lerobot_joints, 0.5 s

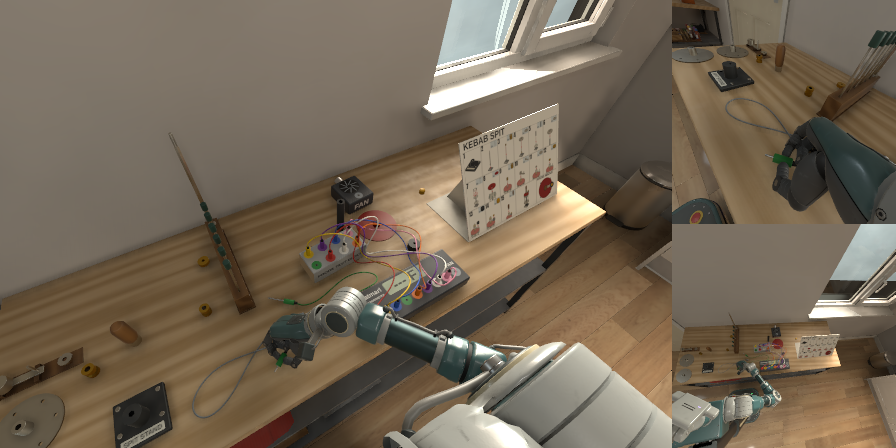R joints -4 35 -29 108 52 -49 1, 368 -48 28, -23 36 -90, 86 52 -1, 1, tips 18 34 106, 18 57 108, 6 44 63, -10 41 57, -22 41 52. Torso joints 781. Base. Camera 119 -43 740, 57 -33 -76, -51 -86 0
{"j1.pos": -3.9, "j2.pos": 34.6, "j3.pos": -28.6, "j4.pos": 108.1, "j5.pos": 52.3, "j6.pos": -49.5, "j7.pos": 1.4, "grip.pos": 1, "thumb_x.pos": 17.8, "thumb_y.pos": 34.4, "thumb_z.pos": 105.8, "index_x.pos": 18.5, "index_y.pos": 56.6, "index_z.pos": 107.8, "middle_x.pos": 6.4, "middle_y.pos": 43.9, "middle_z.pos": 63.5, "ring_x.pos": -9.6, "ring_y.pos": 41.0, "ring_z.pos": 57.3, "little_x.pos": -21.6, "little_y.pos": 41.2, "little_z.pos": 51.9, "t1.pos": 781.3, "forward.pos": 0.0, "left.pos": 0.0, "turn_left.pos": 0.0}

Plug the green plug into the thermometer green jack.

{"j1.pos": -5.8, "j2.pos": 41.0, "j3.pos": -22.0, "j4.pos": 122.8, "j5.pos": 35.3, "j6.pos": -60.0, "j7.pos": 14.6, "grip.pos": 0, "thumb_x.pos": 18.3, "thumb_y.pos": 46.5, "thumb_z.pos": 99.9, "index_x.pos": 20.5, "index_y.pos": 44.6, "index_z.pos": 100.8, "middle_x.pos": 6.4, "middle_y.pos": 44.8, "middle_z.pos": 62.2, "ring_x.pos": -10.3, "ring_y.pos": 42.9, "ring_z.pos": 55.4, "little_x.pos": -21.5, "little_y.pos": 42.2, "little_z.pos": 50.9, "t1.pos": 781.3, "forward.pos": -0.1, "left.pos": 0.1, "turn_left.pos": 0.0}
